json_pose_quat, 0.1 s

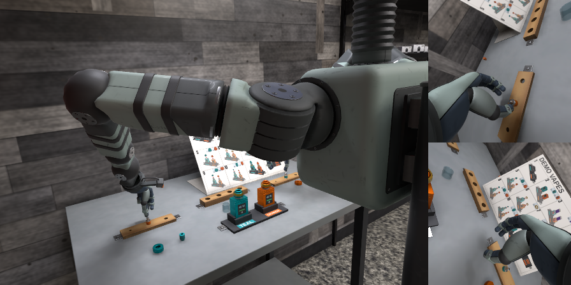R 490 -184 101, 0 -1 -100, 90 44 0, 42, tips 13 12 104, 20 66 105, 5 67 105, -8 34 55. L 546 306 59, -1 -1 -100, -87 49 0, 29, tips 13 -19 104, 20 -60 105, 6 -61 105, -9 -34 56. Base. Camera -240 497 451, 85 -48 -24, -50 -86 -7
{"right": {"position": [0.490, -0.184, 0.101], "rotation": [0.003, 0.531, 0.847, -0.002], "gripper": 0.042, "thumb": [0.013, 0.012, 0.104], "index": [0.020, 0.066, 0.105], "middle": [0.005, 0.067, 0.105], "ring": [-0.008, 0.034, 0.055]}, "left": {"position": [0.546, 0.306, 0.059], "rotation": [0.006, 0.505, -0.863, 0.004], "gripper": 0.029, "thumb": [0.013, -0.019, 0.104], "index": [0.020, -0.060, 0.105], "middle": [0.006, -0.061, 0.105], "ring": [-0.009, -0.034, 0.056]}, "base": [0.000, 0.000, 0.000]}

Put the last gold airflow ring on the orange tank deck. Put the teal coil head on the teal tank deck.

{"right": {"position": [0.519, -0.232, 0.082], "rotation": [0.003, 0.516, 0.856, -0.002], "gripper": 0.041, "middle": [0.005, 0.066, 0.105]}, "left": {"position": [0.546, 0.307, 0.059], "gripper": 0.030, "thumb": [0.013, -0.018, 0.104]}}
